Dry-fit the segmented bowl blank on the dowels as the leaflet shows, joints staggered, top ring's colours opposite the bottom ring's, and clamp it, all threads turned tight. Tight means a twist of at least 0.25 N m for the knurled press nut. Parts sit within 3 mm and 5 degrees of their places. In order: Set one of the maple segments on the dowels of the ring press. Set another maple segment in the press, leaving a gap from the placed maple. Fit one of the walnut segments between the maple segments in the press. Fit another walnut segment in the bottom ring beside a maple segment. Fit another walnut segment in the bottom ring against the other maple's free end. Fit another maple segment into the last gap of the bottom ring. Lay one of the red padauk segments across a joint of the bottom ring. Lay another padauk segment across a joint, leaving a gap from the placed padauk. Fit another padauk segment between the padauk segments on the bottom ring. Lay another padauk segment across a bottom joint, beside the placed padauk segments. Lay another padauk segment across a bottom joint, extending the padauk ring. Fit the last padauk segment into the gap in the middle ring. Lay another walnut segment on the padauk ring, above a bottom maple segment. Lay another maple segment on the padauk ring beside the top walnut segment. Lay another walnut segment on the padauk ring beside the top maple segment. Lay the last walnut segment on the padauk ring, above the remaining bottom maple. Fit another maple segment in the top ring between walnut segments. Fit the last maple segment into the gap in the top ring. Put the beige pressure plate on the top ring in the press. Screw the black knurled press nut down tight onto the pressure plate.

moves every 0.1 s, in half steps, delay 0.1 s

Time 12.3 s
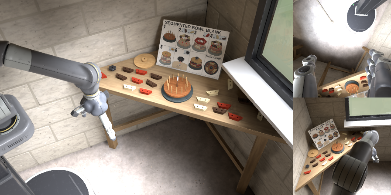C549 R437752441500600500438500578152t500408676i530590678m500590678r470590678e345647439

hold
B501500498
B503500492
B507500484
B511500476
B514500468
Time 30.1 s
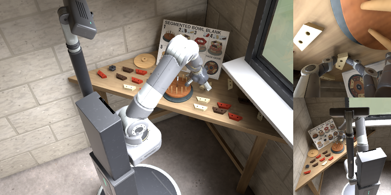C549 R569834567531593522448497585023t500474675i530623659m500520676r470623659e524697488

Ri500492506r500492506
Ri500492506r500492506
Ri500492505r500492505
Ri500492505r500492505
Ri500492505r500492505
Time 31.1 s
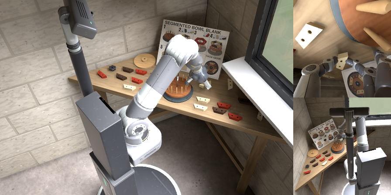C549 R567829567530593522448496585020t500476675i530599675m500520676r470599675e522695485

R446418506500496500500i500495502r500495502
R435418507499496502500t500517494i500498501m500476490r500498501
R426420508499494502500t500520492m500471487
R415430509500492500500t500523491i500501499m500467485r500501499
R402450511498490499500t500526489i500502499m500464482r500502499
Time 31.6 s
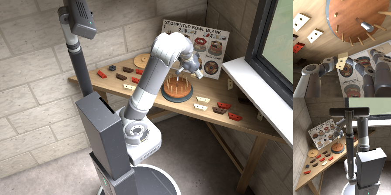C549 R552807568530592524444496583021t500476675i530593677m500520677r470593677e507685476

R393470512497486501500t500527488m500462480
R396492511499484502500
R403512509499484502500
R417528510499486502500t500524490m500465483
R439540508499486502500t500519493i500497501m500472488r500497501
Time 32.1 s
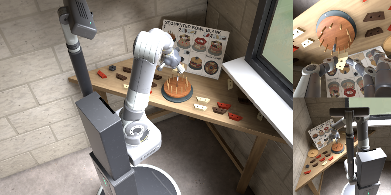C549 R524801571527592527434497575020t500477675i530594677m500520676r470594677e491679473

R465540504t500513496i500496501m500480493r500496501
R483530501500496500500t500511496i500498501m500484494r500498501
R494516500i500501500r500501500
Ri500502499
Ri500502499r500502499
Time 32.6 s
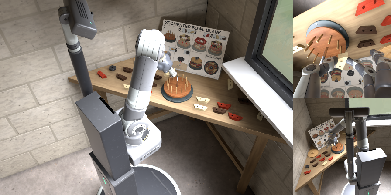C549 R515809572525593528429497571022t500476675i530592677m500521677r470592677e494681478

hold
hold
R501500498502500501500
R503502497504500499500
R501510498
R500520500
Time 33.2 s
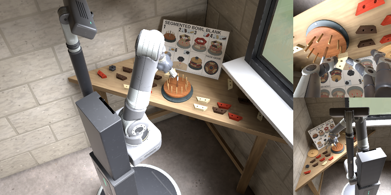C549 R515810572525592530429496571022t500476675i530594677m500521677r470594676e493680477

R499526502
R499530502
R500532500501500498500
R500532500e519512521
R500532500
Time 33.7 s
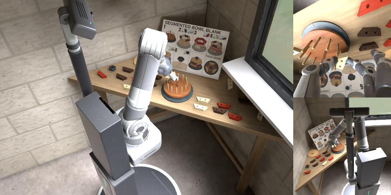C549 R515817572525592530429496571022t500476675i530594677m500521677r470594676e496682482

R500532500
R499524502t500510497m500486496
R500512500m500487496
R500504500m500486495
Rt500509497m500488496
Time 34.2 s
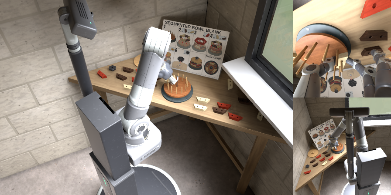C549 R515823572526592530429496571022t500476675i530594677m500521677r470594676e500685487

Rt500510497m500486495
Rt500512496m500483494
Rt500509497m500486495
R499502502t500503499m500495499
Rt500499500m500501500
R500498500t500498500m500502500
R500494500t500497500m500504500
R500474500t500497500
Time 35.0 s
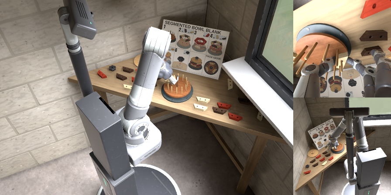C549 R515823572526592530429497571026t500474675i530594677m500523677r470594676e500685487

R502450501t500497500m500503500
R505424497499502502500i500509496m500503500r500509496
R510410495497506503500i500517491r500517491
R528414486494516506500t500499500i500517491r500517491
R546434475490526512500t500499501i500516490m500501501r500516489
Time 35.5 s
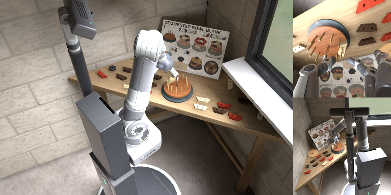C549 R517805571526592529432496573033t500471675i530605671m500527677r470605671e492680476

R561470467486536517500i500515489r500514489
R569504461485540520500i500512491r500512491
R574516458485542522500t500499500i500508493
R574512458486542523500r500504497
R575506456491542522500i500502498e564520495
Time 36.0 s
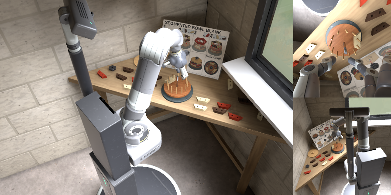C549 R534801561515598509462497593035t500470676i530622659m500528678r470624658e498681473

R578506453493544523500i500504496
R583514451494546525500
R585526451495546528500m500501500
R583546451497546529500i500503497
R580564452500544525500
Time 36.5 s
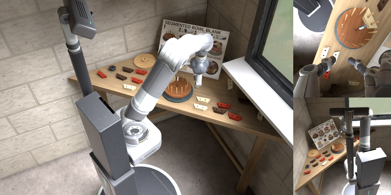C549 R556806548492600502505498600036t500469676i530622660m500528678r470624657e516688471

R565574460502536520500
R545576470502526513500
R524560484502514507500i500503497
R510540495501506503500
R503520499
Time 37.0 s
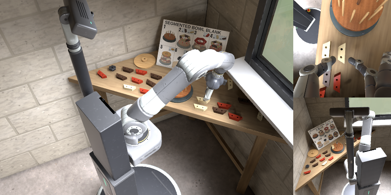C549 R569824539478597507530500595037t500469676i530620661m500529678r470624657e535701468

Ri500503497
hold
Ri500503497
Ri500503497
Ri500506494
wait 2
R498512499
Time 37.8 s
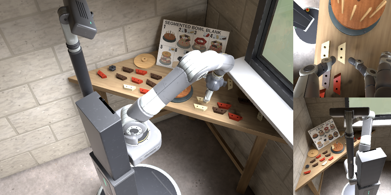C549 R569826539479597507531500595037t500469676i530618662m500529678r470624657e536702469

R499526497
R499532497
R501532498t500504500m500495500e517518499
R501524498t500505500m500494500
R501516498t500505500
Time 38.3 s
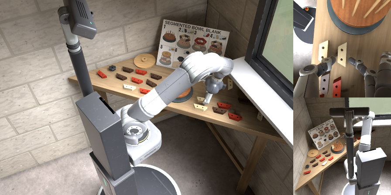C549 R569832539478597507531500595036t500469676i530619662m500528678r470624657e539705469

Rt500505500m500494500
Rt500505500
Rt500505500
Rt500505498i500505495m500492497
R499502502t500515494i500502498m500476490r500497503
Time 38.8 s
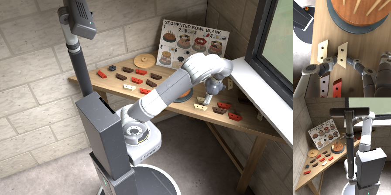C549 R569834539479597507531500595025t500474676i530619662m500522679r470624657e540706469

R499484502t500524490i500498501m500464482r500493506
R496460505500504500500i500495504r500491507
R489432509500516500500t500518493i500494504m500472487r500490508
R480416517500526500500t500512496i500495504m500480492r500491507
R469408524500538500500t500510497i500497502m500482494
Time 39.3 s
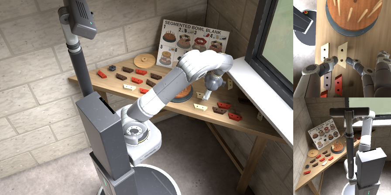C549 R567823540479597509539500592021t500476675i530609669m500520678r470612668e535701468

R461410530500548500500t500513496m500479492
R458432535500552500500t500515494m500475489
R457458537501554503500t500517494i500499500m500473488
R454482538501556503500t500519493i500498501m500471487
R454496538500558500500t500520492i500497501m500468485
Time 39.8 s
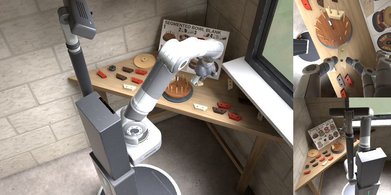C549 R556805550486597517577500564021t500476675i530607671m500520678r470608670e516688469

R452504539500560500500i500495503m500469485
R455508536502556501500
R466510529502544501500t500519493i500495503m500470486
R475512519500532500500
R486516512500520500500i500499500
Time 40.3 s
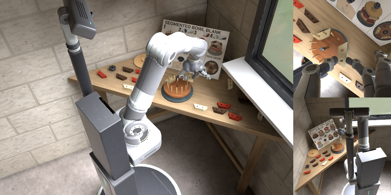C549 R545807559496597522598500519021t500476675i530601674m500520678r470608670e505684474

R491516508500510500500
R497510501t500516494i500499500m500474488r500499501
R500504500t500510497i500496502m500482493
Rt500507498m500486495
Rt500508498i500496501
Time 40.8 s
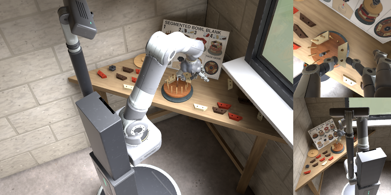C549 R544809560497598522599500512021t500476675i530598675m500520678r470607671e505684477

hold
Rt500509497i500498500r500502499
hold
hold
R500502500504498499500
R501506498
